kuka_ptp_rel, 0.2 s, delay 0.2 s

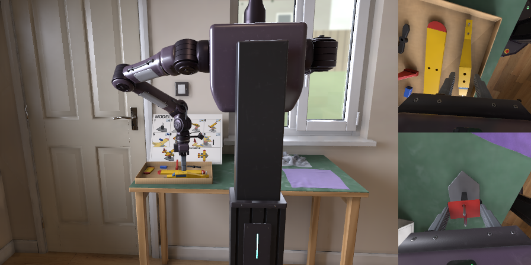R joints 90 13 -126 94 -53 -3 60, 415 -49 98, 0 1 -100, -94 -34 0, 67. L joints 61 66 -100 111 -58 -24 -130, 336 285 71, 0 0 -100, -98 -19 0, 42. Torso joints 846. Base. Camera -915 117 514, 97 7 -21, 7 -100 -1

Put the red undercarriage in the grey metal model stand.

R: PTP_REL {A1 -0.72, A2 -0.08, A3 0.03, A4 -0.62, A5 0.14, A6 -0.36, A7 -0.43}
R: GRIP(57.4)
